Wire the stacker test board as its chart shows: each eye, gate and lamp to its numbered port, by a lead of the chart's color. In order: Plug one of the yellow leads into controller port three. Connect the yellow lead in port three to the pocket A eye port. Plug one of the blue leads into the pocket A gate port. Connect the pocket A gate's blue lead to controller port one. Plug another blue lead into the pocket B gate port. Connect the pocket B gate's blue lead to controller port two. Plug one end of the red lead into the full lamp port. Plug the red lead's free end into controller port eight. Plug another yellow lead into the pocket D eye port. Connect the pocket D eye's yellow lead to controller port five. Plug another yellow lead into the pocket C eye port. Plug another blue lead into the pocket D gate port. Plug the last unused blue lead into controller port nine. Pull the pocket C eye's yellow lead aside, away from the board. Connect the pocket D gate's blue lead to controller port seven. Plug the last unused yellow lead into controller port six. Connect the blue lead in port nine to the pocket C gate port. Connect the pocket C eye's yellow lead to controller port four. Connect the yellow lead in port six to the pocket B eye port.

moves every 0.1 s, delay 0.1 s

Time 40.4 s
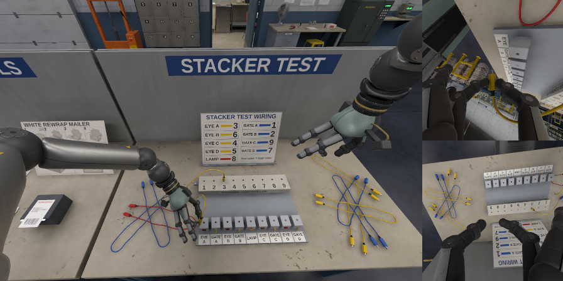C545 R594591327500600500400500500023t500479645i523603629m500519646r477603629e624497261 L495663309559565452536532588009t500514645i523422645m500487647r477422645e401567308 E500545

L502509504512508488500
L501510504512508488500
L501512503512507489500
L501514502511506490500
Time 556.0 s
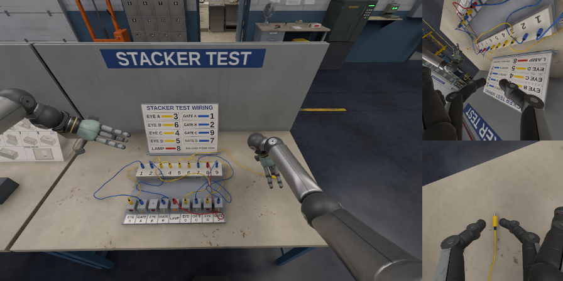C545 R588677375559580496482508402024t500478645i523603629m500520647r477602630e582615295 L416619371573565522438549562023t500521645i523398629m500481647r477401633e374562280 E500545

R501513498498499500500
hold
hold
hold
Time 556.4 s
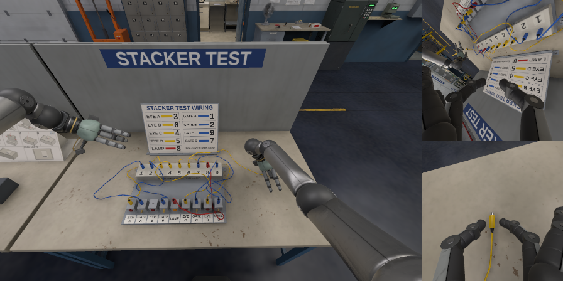C545 R588684375561579493484503401024t500478645i523603629m500520647r477602630e580611299 L417619371573565522438549562023t500521645i523398629m500481647r477401633e374562279 E500545

hold
R501507500500496500500
R501515501500493500500
R502516500500495500500
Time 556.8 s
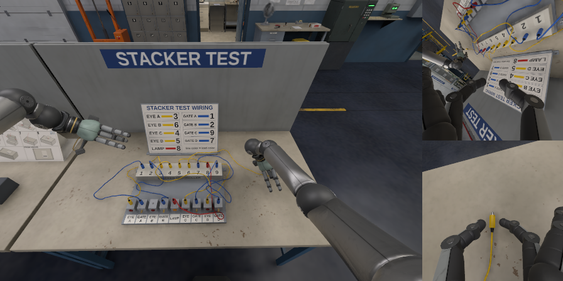C545 R588685375561579494487503401024t500478645i523603629m500520647r477602630e580611299 L416619371573565522438549562023t500521645i523398629m500481647r477401633e374563280 E500545

R502514499500497500500
R500513499
R500511498
R501506498
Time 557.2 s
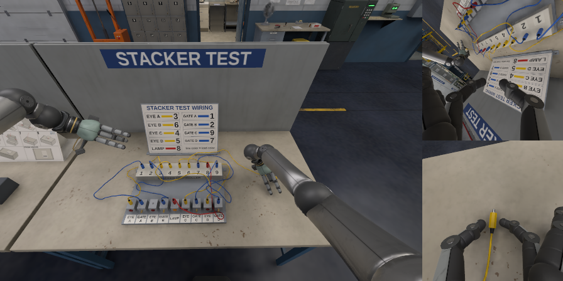C545 R588693376562578497492503400024t500478645i523603629m500520647r477602630e577610301 L416619371573565522438549562023t500521645i523398629m500481647r477401633e374562280 E500545

Rr500499501
hold
R501503498501500501500t500502499m500497499r500500499
Rt500505499i500496504m500492498r500498501
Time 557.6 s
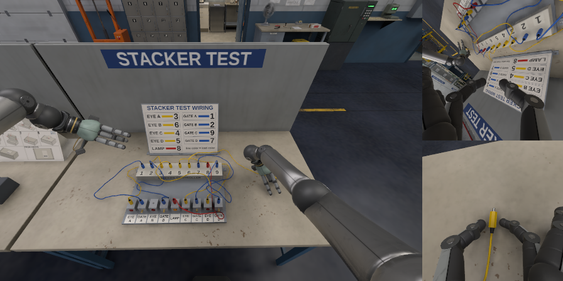C545 R588693376562578497492503400024t500478645i523603629m500520646r477602630e577610302 L417619372573565522438549562023t500521645i523398629m500481647r477401633e374563280 E500545

Rt500508498i500494505m500487496r500495505
Rt500509497i500494505m500487495r500492507
Rt500498501i500502498m500506502r500504496
Rm500510504r500502498
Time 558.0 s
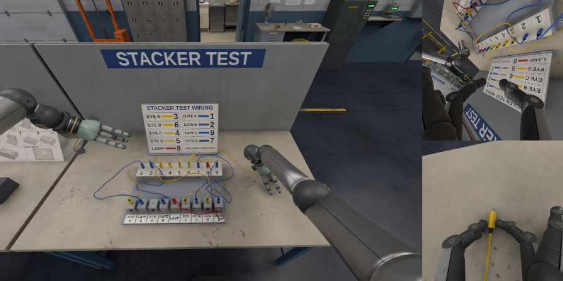C545 R588693376562579497492503400011t500483644i523598633m500511644r477602630e577610301 L417619372573565522438549562023t500521645i523398629m500481647r477401633e374563280 E500545

Rt500494502m500511504
Rm500506502
Rt500499501m500501501r500499501
Rt500503501i500501499m500497501
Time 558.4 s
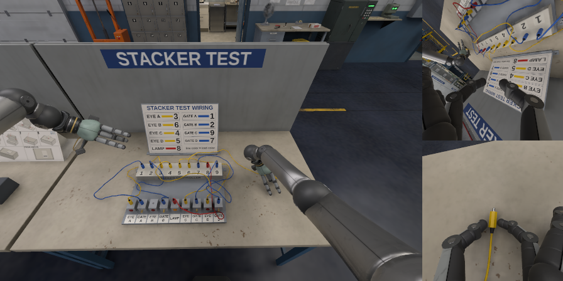C545 R588693376562579498492503400018t500481644i523602630m500516646r477604628e577610301 L417619371573565522438549562023t500521645i523398629m500481647r477401633e374563280 E500545

hold
Rt500504501
Rt500505500m500495500
Rt500506500m500495500
